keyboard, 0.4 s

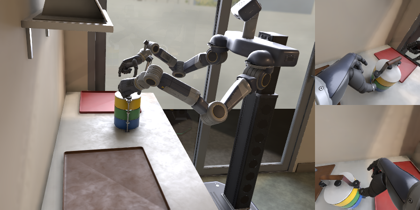R -128 467 1565, -5 71 -70, -100 0 7, 44, tips 15 6 125, 15 87 126, 6 44 74, -10 40 66, -21 39 59. L -90 467 1295, 5 71 70, 100 -1 -7, 45, tips 15 -6 124, 15 -88 125, 7 -43 74, -10 -40 66, -21 -39 60. Base. Camera 706, 3 37 93, 100 -9 0

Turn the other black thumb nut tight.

R> a7 r30 w49 z3 L> d7 r30 s50 z2
